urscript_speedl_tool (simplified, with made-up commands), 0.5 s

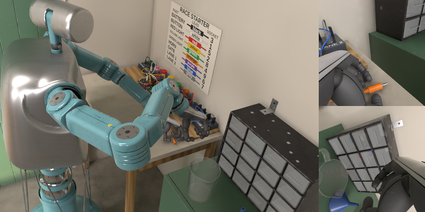R 198 698 795, 22 87 -45, 90 0 44, 12, tips 17 28 107, 17 66 108, 7 43 74. L 166 990 1112, 14 81 -57, -97 0 -23, 18, tips 16 -22 106, 17 -67 107, 6 -43 74. Base. Camera 994, 5 58 82, 100 -9 0

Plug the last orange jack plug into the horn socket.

right: speedl(in_tool([0.000, 0.000, 0.000, 0.00, 0.00, 0.00]), a=5)
right: rq_move(223)
right: set_thumb([0.000, 0.000, 0.000])
right: set_index([0.000, 0.000, 0.000])
right: set_middle([0.000, 0.000, 0.000])
left: speedl(in_tool([-0.009, -0.005, 0.011, 0.00, 0.00, 0.00]), a=5)
left: rq_move(231)
left: set_thumb([0.001, -0.010, -0.003])
left: set_index([0.001, 0.009, -0.002])
left: set_middle([0.000, 0.000, -0.002])
set_base([0.000, 0.000, 0.000])
